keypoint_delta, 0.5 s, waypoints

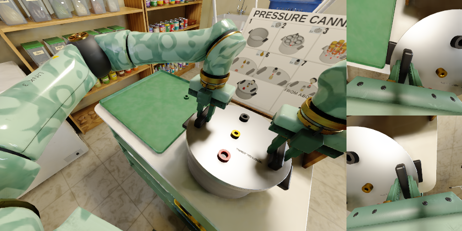R 267 299 161, 1 100 2, 79 0 -62, 22. L 100 301 292, 0 100 -1, 79 0 -62, 22. Base. Head 21 46. Camera 475, 0 72 70, 100 0 0

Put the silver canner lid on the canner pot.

R498505495516499485480499511 L499503506482499513517499487 B500500500
